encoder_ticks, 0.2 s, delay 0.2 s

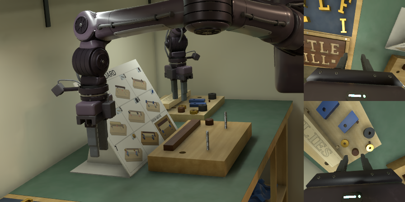R joints 112 52 -127 86 -72 15 66, 524 -362 90, 0 0 -100, -83 56 0, 40. L joints 119 57 -126 82 -81 16 111, 516 419 145, 0 0 -100, 0 -100 0, 42. Torso joints 749. Base. Camera 31 1461 514, 31 -92 -22, -95 -30 -6
3325,2642,605,3025,1229,2213,2794,40,3400,2702,616,2977,1122,2234,3307,42,749,0,0,2048

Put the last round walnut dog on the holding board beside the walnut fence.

3316,2646,606,3031,1238,2205,2798,40,3400,2702,616,2977,1122,2234,3307,42,749,0,0,2048
